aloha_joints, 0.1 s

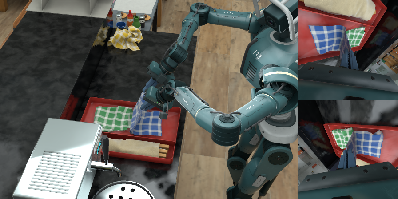R joints 92 10 -93 91 57 -68 -10, 543 84 144, 58 25 -78, -79 -8 -61, 3. L joints 105 56 -111 115 65 -49 -19, 535 189 143, 60 -24 -76, 80 8 60, 3. Torso joints 487. Base. Camera 343 1473 1359, 10 -74 -67, -99 -14 1
[1.839, 0.979, -1.930, 2.010, 1.131, -0.853, -0.336, 0.03, 1.600, 0.168, -1.624, 1.590, 0.987, -1.189, -0.180, 0.03, 0.487, 0.000, 0.000, 0.000]

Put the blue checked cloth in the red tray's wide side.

[1.829, 0.996, -1.935, 2.046, 1.097, -0.857, -0.307, 0.04, 1.590, 0.171, -1.631, 1.621, 0.967, -1.200, -0.150, 0.03, 0.487, 0.000, 0.000, 0.000]
